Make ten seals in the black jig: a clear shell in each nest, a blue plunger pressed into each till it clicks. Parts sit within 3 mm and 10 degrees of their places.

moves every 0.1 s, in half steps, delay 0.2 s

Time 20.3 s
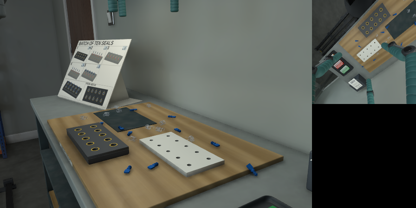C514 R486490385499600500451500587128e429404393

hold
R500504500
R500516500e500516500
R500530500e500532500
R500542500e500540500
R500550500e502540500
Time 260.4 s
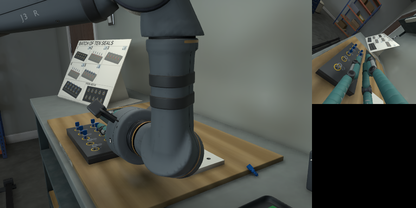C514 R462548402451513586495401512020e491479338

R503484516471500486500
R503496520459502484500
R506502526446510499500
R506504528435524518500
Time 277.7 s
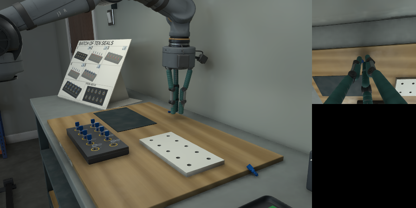C514 R508557457494600502592507462014e466468423

R480464467522448505500
R469478448534428506504
R460488434544424505500
R456492428552428503500
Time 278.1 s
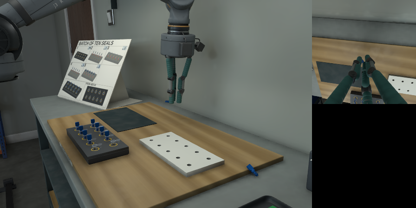C514 R505549452490599512599511492013e464456412

R454494427556430501490e528468392
R454494425558432497500e541478383
R455494422562438492500e549492381
R453494423565442486500e551510383
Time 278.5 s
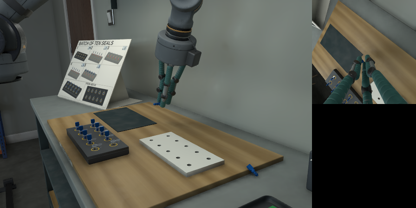C514 R495547436475588540588503548013e468447390

R452496425567446482500
R450496425569450478504
R452498425573454474500
R450498425574458470500
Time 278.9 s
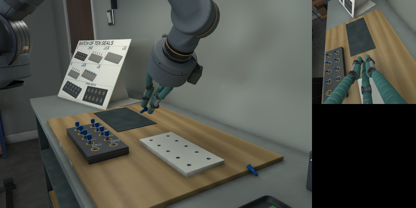C514 R485546420462566565558463572013e479451366

R449498423576464463490
R448498425580468457500
R454498435573474454500
R467500450563480450500
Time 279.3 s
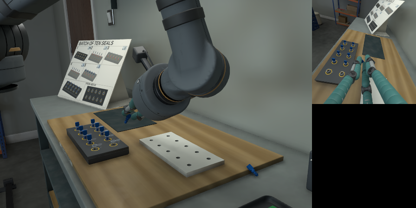C514 R474545403454534582523416548013e489467342

R478508469546488459504
R487518485525494477500
R494522494511496489500
R498520500504498496490
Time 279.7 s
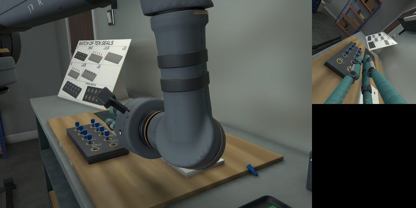C514 R468546394451513586490401509013e492479332

R500514500
R500506500
hold
R500500500498500500504
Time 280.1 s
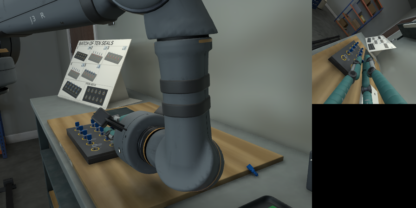C514 R467549393450511586487401506013e493483332

hold
hold
hold
R500500500500500500490
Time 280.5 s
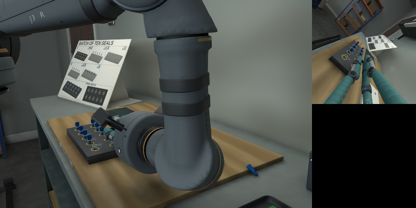C514 R467549393450512586487401507013e493482332

hold
hold
hold
R500500500500500500504
hold
